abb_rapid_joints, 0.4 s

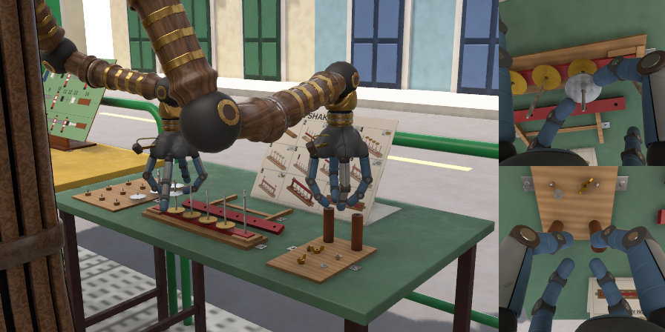R joints 90 24 -89 101 25 -101 -41, 537 -422 113, 0 0 -100, 71 70 0, 39, tips 0 -30 179, 29 0 179, 0 29 179, -29 0 179. L joints 43 47 -121 108 39 -82 26, 422 29 70, 0 0 -100, -57 82 0, 40, tips 0 33 164, 127 0 172, 0 -27 162, -130 0 170. Torso joints 615. Base. Camera -557 -1135 520, 72 65 -24, 67 -74 -2
T_ROB_R: MoveAbsJ [90.4,24.3,-88.7,101.1,24.7,-100.5,-41.4], vmax, fine, tool0;
T_ROB_R: g_MoveTo 39.4;
T_ROB_R: Set_thumb [0.0,-29.7,178.8];
T_ROB_R: Set_index [29.3,0.0,178.6];
T_ROB_R: Set_middle [0.0,29.4,178.6];
T_ROB_R: Set_ring [-29.3,0.0,178.6];
T_ROB_L: MoveAbsJ [42.7,46.8,-120.5,108.1,39.1,-82.0,26.4], vmax, fine, tool0;
T_ROB_L: g_MoveTo 40.3;
T_ROB_L: Set_thumb [0.0,32.9,163.9];
T_ROB_L: Set_index [127.5,0.2,172.0];
T_ROB_L: Set_middle [-0.2,-27.0,161.9];
T_ROB_L: Set_ring [-130.1,0.2,170.4];
Set_torso [615.4];
Set_base [0.0,0.0,0.0];

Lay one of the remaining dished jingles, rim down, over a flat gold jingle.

T_ROB_R: g_MoveTo 39.8;
T_ROB_R: Set_thumb [0.0,-29.5,178.7];
T_ROB_R: Set_index [29.6,0.0,178.5];
T_ROB_R: Set_middle [0.0,29.7,178.5];
T_ROB_R: Set_ring [-29.6,0.0,178.5];
T_ROB_L: MoveAbsJ [42.4,44.6,-122.3,102.4,37.1,-77.5,24.8], vmax, fine, tool0;
T_ROB_L: g_MoveTo 25.5;
T_ROB_L: Set_thumb [0.0,29.3,162.1];
T_ROB_L: Set_index [131.9,0.3,168.8];
T_ROB_L: Set_middle [-0.2,-21.9,159.3];
T_ROB_L: Set_ring [-132.4,0.2,168.7];
Set_base [0.0,-0.1,0.0];
